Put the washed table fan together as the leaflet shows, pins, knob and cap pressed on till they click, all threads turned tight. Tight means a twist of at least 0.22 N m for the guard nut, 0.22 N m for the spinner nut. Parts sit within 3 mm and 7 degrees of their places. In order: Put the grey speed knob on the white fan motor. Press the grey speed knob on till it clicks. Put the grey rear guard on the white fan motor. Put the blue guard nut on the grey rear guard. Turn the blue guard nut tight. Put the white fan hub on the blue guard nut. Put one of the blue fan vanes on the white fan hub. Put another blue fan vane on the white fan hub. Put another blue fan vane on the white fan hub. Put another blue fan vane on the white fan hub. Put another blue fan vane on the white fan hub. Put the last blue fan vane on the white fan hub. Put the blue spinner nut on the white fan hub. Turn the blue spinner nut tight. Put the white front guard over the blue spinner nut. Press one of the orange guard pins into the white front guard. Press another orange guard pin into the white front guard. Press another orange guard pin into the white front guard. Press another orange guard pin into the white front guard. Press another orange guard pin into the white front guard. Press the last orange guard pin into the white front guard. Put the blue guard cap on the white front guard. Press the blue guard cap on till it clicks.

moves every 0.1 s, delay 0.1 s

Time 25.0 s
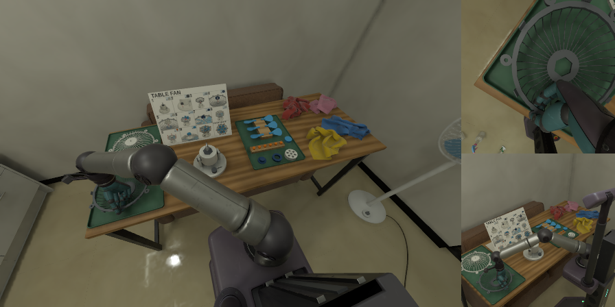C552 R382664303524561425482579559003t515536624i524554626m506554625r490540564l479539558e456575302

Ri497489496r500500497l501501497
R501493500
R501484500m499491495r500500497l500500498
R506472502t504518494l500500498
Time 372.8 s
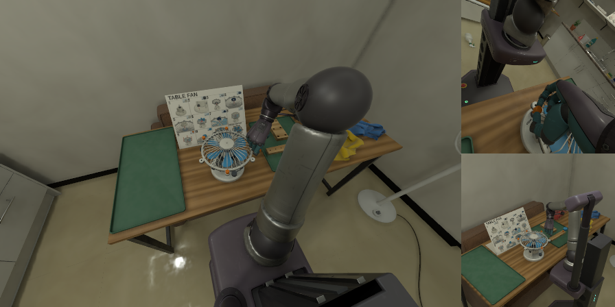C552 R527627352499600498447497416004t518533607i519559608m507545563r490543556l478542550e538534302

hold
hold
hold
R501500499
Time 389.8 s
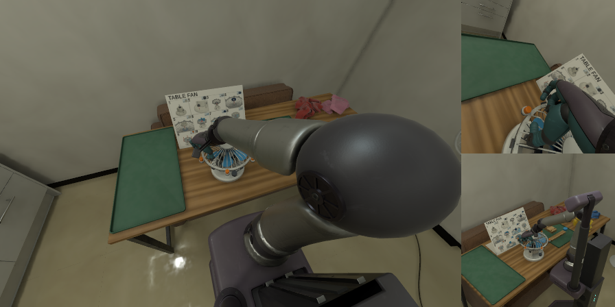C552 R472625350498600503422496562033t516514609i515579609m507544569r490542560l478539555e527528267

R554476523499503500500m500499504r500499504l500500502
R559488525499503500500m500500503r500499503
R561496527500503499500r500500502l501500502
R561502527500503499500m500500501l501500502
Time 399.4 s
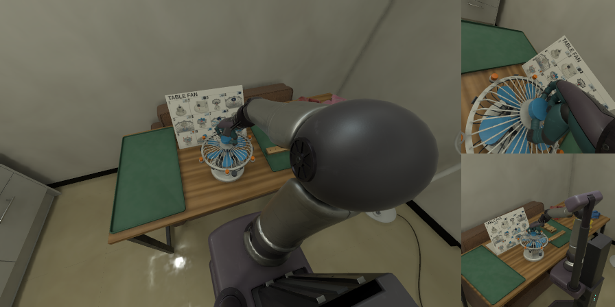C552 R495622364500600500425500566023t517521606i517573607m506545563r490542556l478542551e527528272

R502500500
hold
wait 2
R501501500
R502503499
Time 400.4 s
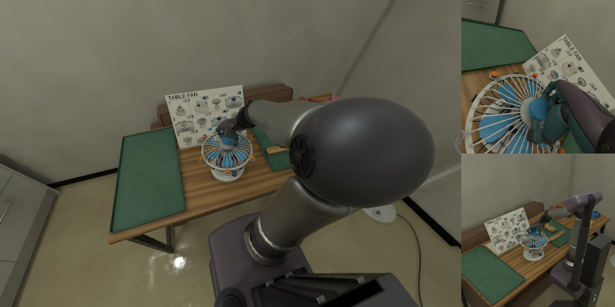C552 R496624364500600500425500566023t517521606i517573607m506545563r490542556l478542551e527528273

R501505499500499500500
R501505499
R501505499
hold
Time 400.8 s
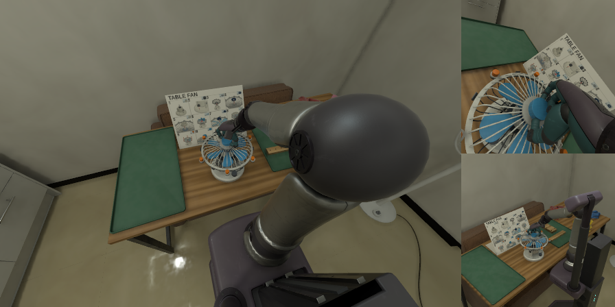C552 R496626364500600500425500566023t517521606i517573607m506545563r490542556l478542551e528528274

hold
hold
Rt500503500i500496499r500501500
R501499499t500501500i500499500r500501500
Rt500499500i500501500r500499500
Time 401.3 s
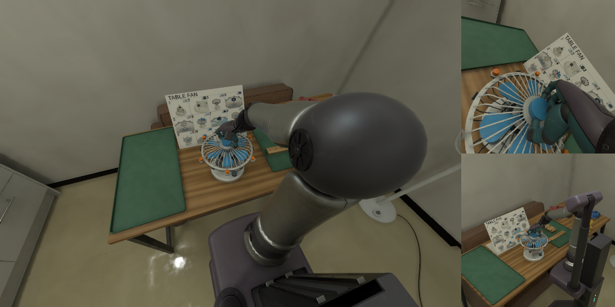C552 R496626364500600500425500566023t517521606i517573607m506545563r490542556l478542551e528528275

R501496500t499497500i500503500r500499500
R501487500t498494501i499505501m500500501
R503479499t499493503i499506503m500499505r500499502l500499501
R510479493t499496502i499503502m500500506r500499506l501498505
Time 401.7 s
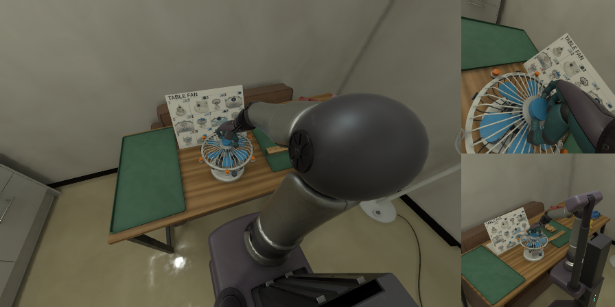C552 R496625364500600500425500566028t516518606i516577608m506545563r490542556l478542551e528528274

R517487487m500500506r500499505l500498504
R518499487m500500506l501498504
R513508490m500499505r500500502l501498503
R506512496r500500502l501499503
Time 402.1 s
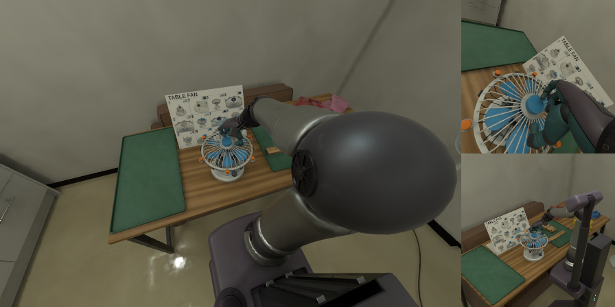C552 R500620361500600500425500566033t515514608i515580610m506544570r490540561l478539555e527528268

R502513499m500500502r500500502
R501513500r500500502
R500514500r500500502l500501501
R501513499r500500502
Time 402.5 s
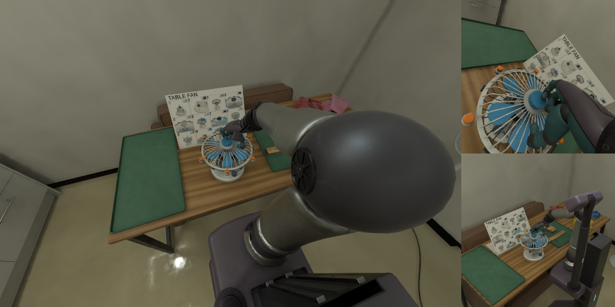C552 R501623361499600501425499566033t515514608i516579607m506544574r490540564l479538558e527528269

Ri499501505l500501501
Ri499502506
Ri499503507
hold
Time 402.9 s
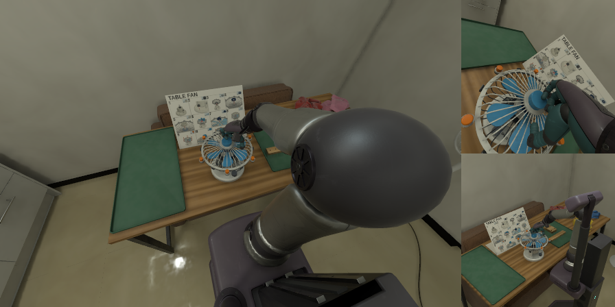C552 R501623361498600502425498566032t515514608i516578606m506544574r490540566l479539559e527528269

R502509498t500498504i498509513
R502497498t501493512i499517520
R504484500t501481515i500521518
R514474510t498478510i502518513
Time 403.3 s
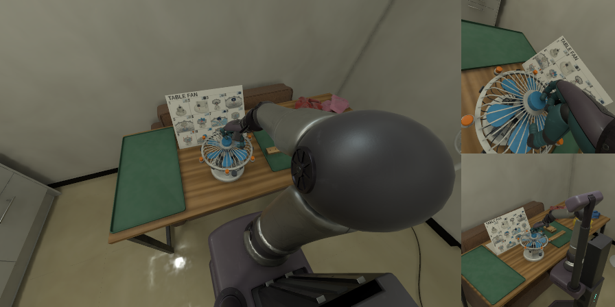C552 R501621361498600503425497566034t515511613i516577614m506544574r490540566l479539559e527528268

R523468523t500482503i502517504
R534459533t500492499i501508499
R540460536t501497499i498509497
R544465538
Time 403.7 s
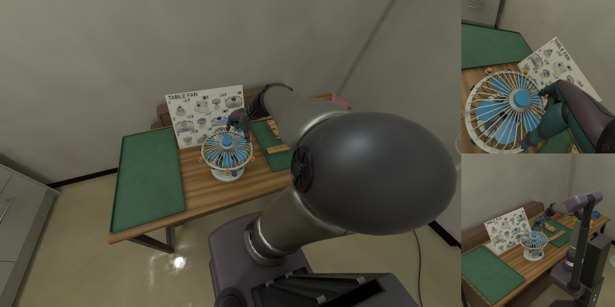C552 R510609368500600500425500566067t515489623i517598626m506544574r490540566l479539559e527528271

R544471538i498506498
R539480534
R531487527
R519494517
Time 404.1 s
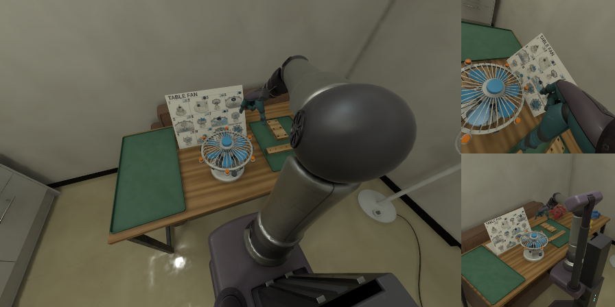C552 R523600380500600500425500566071t516488623i515604624m506544574r490540566l479539559e529528280

hold
hold
hold
hold
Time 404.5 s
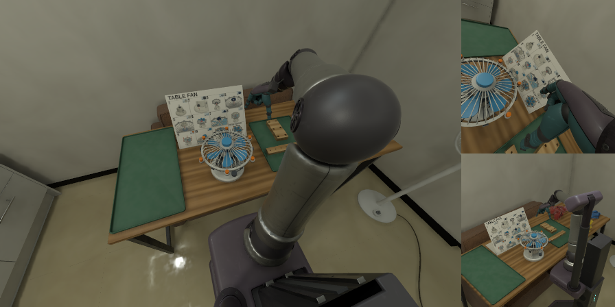C552 R528598384500600500425500566071t516488623i515605624m506544574r490540566l479539559e531529285

hold
hold
R499499498
hold
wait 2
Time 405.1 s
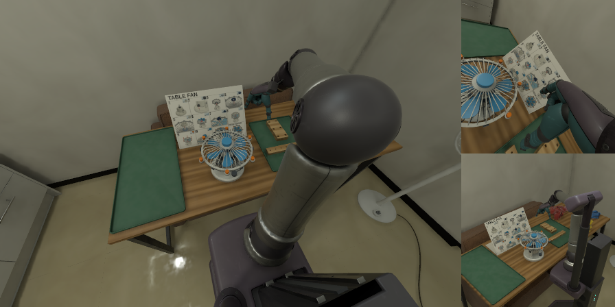C552 R527598384500600500425500566071t516488623i515605624m506544574r490540566l479539559e531529285

hold
hold
hold
hold
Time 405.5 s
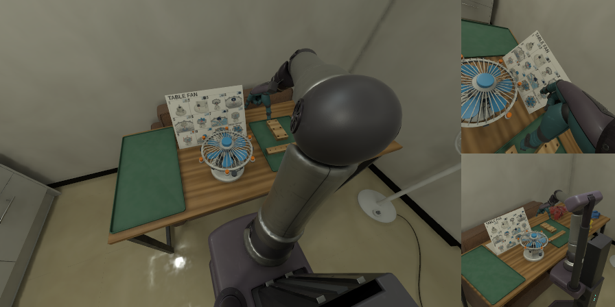C552 R527598384500600500425500566071t516488623i515605624m506544574r490540566l479539559e531529285

hold
hold
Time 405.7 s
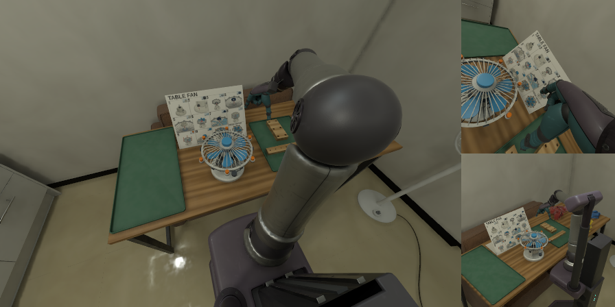C552 R527598384500600500425500566071t516488623i515605624m506544574r490540566l479539559e531529285

hold
hold
hold
hold
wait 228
done
